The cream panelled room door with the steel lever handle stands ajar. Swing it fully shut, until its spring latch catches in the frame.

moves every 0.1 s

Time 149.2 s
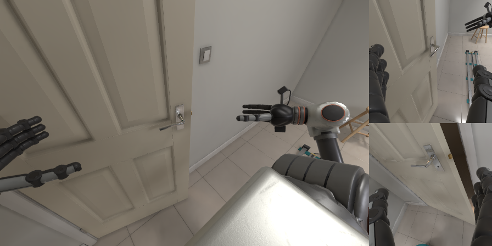C542 R556584358412528538547540578126t500425645i523574647m500574647r477574647e613622273 L431559298556517581580514442126t500576645i523426647m500426647r477426647e382620210

hold
R494501499502498498500
R484504497505496496500
R475506495507493493500
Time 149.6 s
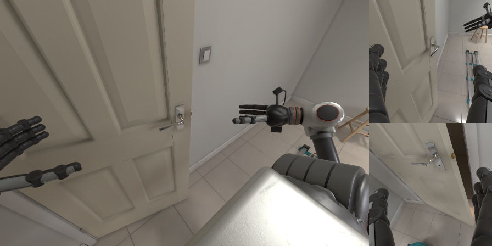C542 R551586357412530536545534582126t500425645i523574647m500574647r477574647e613623274 L431559298556517581580514442126t500576645i523426647m500426647r477426647e382620211

R471506494510491491500
R470507495511490490500
R471507495511490490500
R472507495511490490500
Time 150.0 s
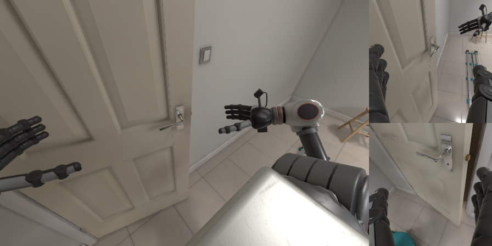C542 R538589355412538528535513593126t500425645i523574647m500574647r477574647e613622280 L431559298556517581580514442126t500576645i523426647m500426647r477426647e382620210

R473506495511490489500
R474506496511490489500
R475506496511489490500
R475507497511489490500
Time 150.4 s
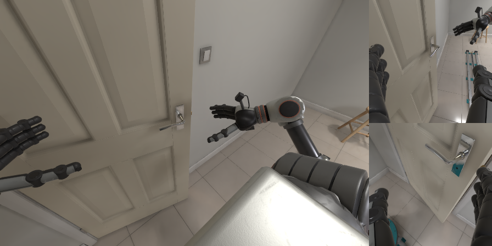C542 R526592353415548522520492598126t500425645i523574647m500574647r477574647e614619290 L431559298556517581580514442126t500576645i523426647m500426647r477426647e382620211

R475507497511490490500
R475506497511490490500
R474506497511490490500
R474507498511490490500
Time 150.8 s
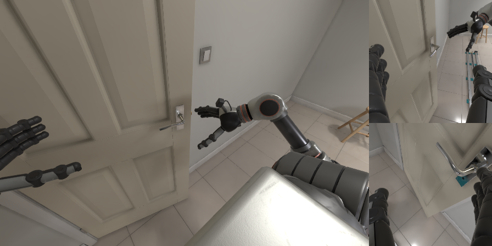C542 R514595351420558518502473596126t500425645i523574647m500574647r477574647e615613302 L431559298556517581580514442126t500576645i523426647m500426647r477426647e382620211

R475508499511490490500
R474508500511490490500
R472509500511490490500e500467540
R471510501512490490500e497462542
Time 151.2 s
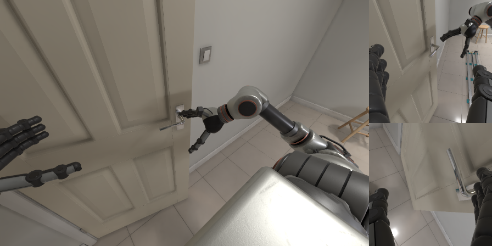C542 R502600351428567517482458589126t500425645i523574647m500574647r477574647e615601319 L431559298556517581580514442126t500576645i523426647m500426647r477426647e382620211

R470511502511490490500e492462543
R470512505510490491500e482468542
R470514508510491491500e472489536
R473514510507494494500e469509524
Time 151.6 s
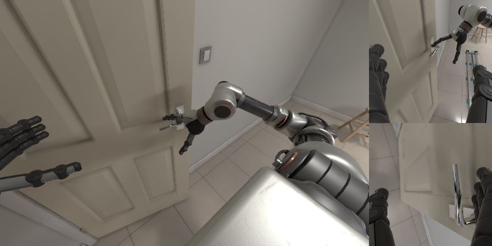C542 R489606354435574518463448577126t500425645i523574647m500574647r477574647e607589337 L431559298556517581580514442126t500576645i523426647m500426647r477426647e382621211

R478512510e475516513
R487509506e485514505
R495503502
R499500500
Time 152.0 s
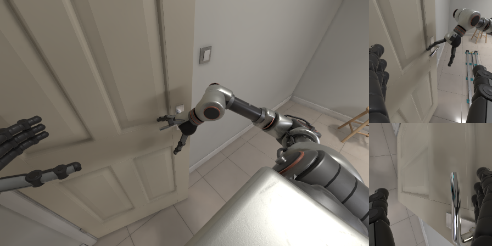C542 R484609356436574518462448577126t500425645i523574647m500574647r477574647e600594340 L431559298556517581580514442126t500576645i523426647m500426647r477426647e382620211

hold
hold
R498502501
R496506502
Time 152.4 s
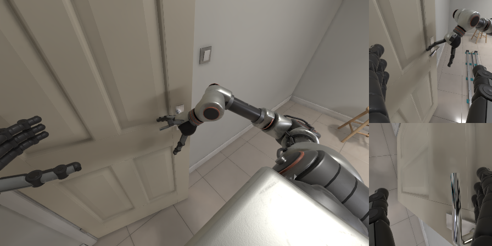C542 R484610356436574518462448577126t500425645i523574647m500574647r477574647e599595340 L431559298556517581580514442126t500576645i523426647m500426647r477426647e382620211

R493511503
R491517504
R490520507500501500500
R489520511
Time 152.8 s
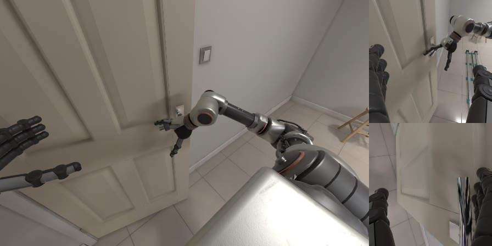C542 R480617359436574519462448577126t500425645i523574647m500574647r477573647e596599340 L431559298556517581580514442126t500576645i523426647m500426647r477426647e382620211

R488516515499502501500
R487514519498502502500
R485514522497502502500r500504499
R484513524497503502500r500504499
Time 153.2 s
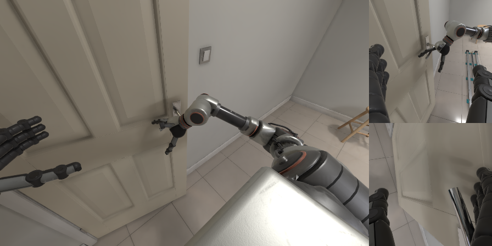C541 R474622367434573519466449579126t500425645i523574647m500574647r477573647e591604340 L431559298556517581580514442126t500576645i523426647m500426647r477426647e382620211

R484513525497503502500e482515500
R484511526496503503500r500502499
R484509527496503503500
R484506527496503503500
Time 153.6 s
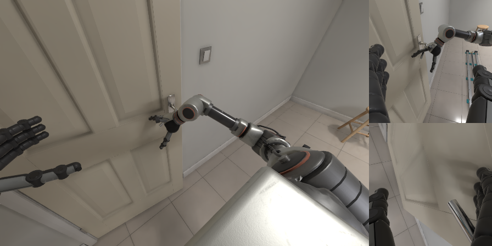C541 R467626378433572518471452583126t500425645i523574647m500574647r477576645e582609342 L431559298556517581580514442126t500576645i523426647m500426647r477426647e382621211

R484504527496504504500r500499501
R484502526496504504500
R486500522496503503500r500498501
R488500519496503503500r500498501
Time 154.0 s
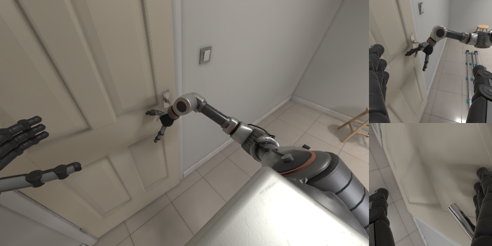C542 R460626388430570517476455586126t500424645i523574647m500574647r477576646e573610344 L431559298556517581580514442126t500576645i523426647m500426647r477426647e383620211

R490499515497503503500e485504501
R494499512498502502500r500498501e489504500
R496500510498502502500
R496500508
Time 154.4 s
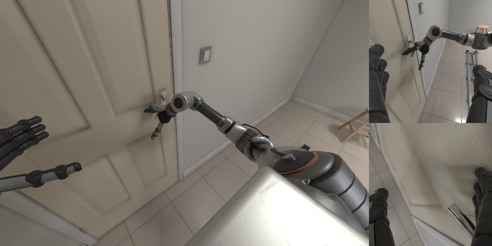C541 R456625393429569517478456587126t500424645i523571648m500573647r477575646e567611345 L431559298556517581580514442126t500576645i523426647m500426647r477426647e383621211

R497501507i500504499r500498501
R497501508i500505498r500497501
R497501507m500502499r500498501
R497502506i500509497m500504499
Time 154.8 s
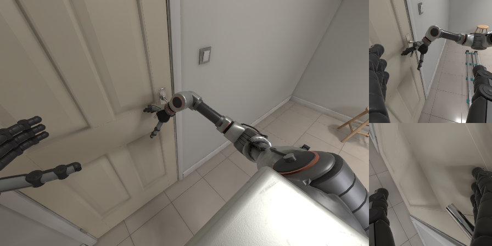C541 R455625395429568518480456587126t500424645i523567649m500570648r477572648e565611346 L431559298556517581580514442126t500576645i523426647m500426647r477426647e382621211

Ri500511496m500506498
Ri500512495r500502499
Ri500514494m500508497
R498498506i500515494m500509496
R499490507i500516494m500509496r500503499
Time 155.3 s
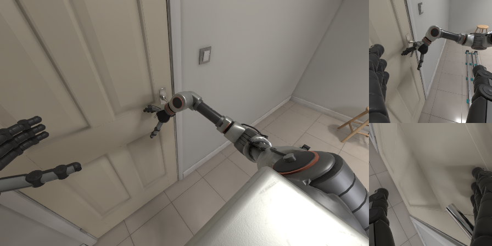C541 R455625395429568518480456587126t500424645i523568649m500570648r477572647e565611346 L431559298556517581580514442126t500576645i523426647m500426647r477426647e382621211

R500483508i500517493m500510496
R501480508i500520491m500512495
R502481508i500522491m500513495r500505498
R503482507i500523490m500514494r500505498
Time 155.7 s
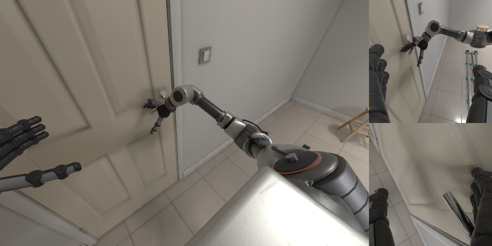C541 R456617395429568518479456588126t500424645i523567649m500570648r477572648e565608349 L431559298556517581580514442126t500576645i523426647m500426647r477426647e382621211

R508482503i500523489m500514494r500505498
R515482499i500523488m500513494r500504498
R524482491i500519490r500501500e522495497
R535480481i500505497m500496502r500498501e534493493
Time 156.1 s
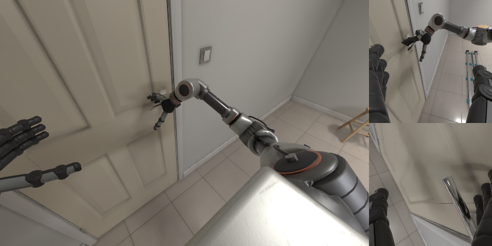C542 R464610393429568518480456588126t500424645i523589639m500583642r477577645e572605348 L431559298556517581580514442126t500576645i523426647m500426647r477426647e383620210

R542481476i500489506m500492504e543489490
R544482475i500485508m500492504e546486487
R544484475i500488506m500495502e548483484
R543485475i500493503r500499500e549480481
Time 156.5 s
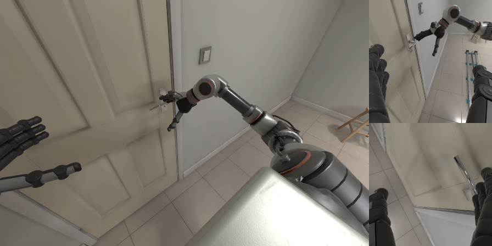C542 R482602383429568518481456588126t500424645i523577645m500575646r477575647e592599343 L431559298556517581580514442126t500576645i523426647m500426647r477426647e382621210

R539487476e544480480
R533489479e535484481
R522493486
R509498494
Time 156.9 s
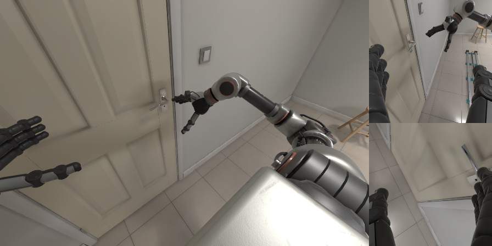C541 R497597374429568518480456588126t500424645i523574646m500574646r477574647e607592335 L431559298556517581580514442126t500576645i523426647m500426647r477426647e382621211

hold
hold
hold
hold
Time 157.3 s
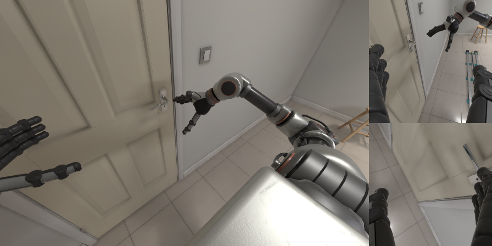C542 R497597374429568517480457588126t500424645i523574646m500574646r477574647e608592334 L431559298556517581580514442126t500576645i523426647m500426647r477426647e382620210

hold
hold
hold
hold
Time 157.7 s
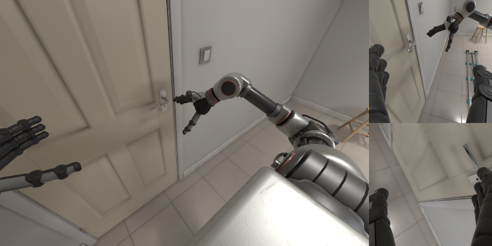C542 R497597374429568517480457588126t500424645i523574646m500574646r477574647e608592334 L431559298556517581580514442126t500576645i523426647m500426647r477426647e382620210

hold
hold
hold
hold
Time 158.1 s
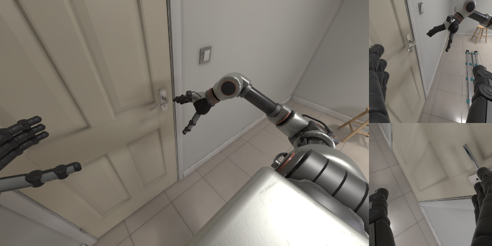C542 R497597374429568517480457588126t500424645i523574646m500574646r477574647e608592334 L431559298556517581580514442126t500576645i523426647m500426647r477426647e382620211

hold
hold
hold
hold
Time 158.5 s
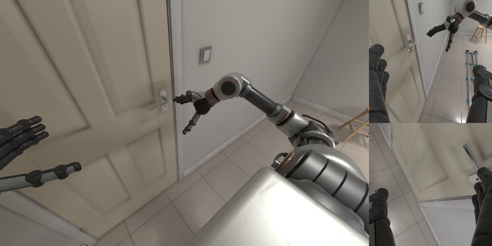C542 R497597374429568517480457588126t500424645i523574646m500574646r477574647e608592334 L431559298556517581580514442126t500576645i523426647m500426647r477426647e382620210

done
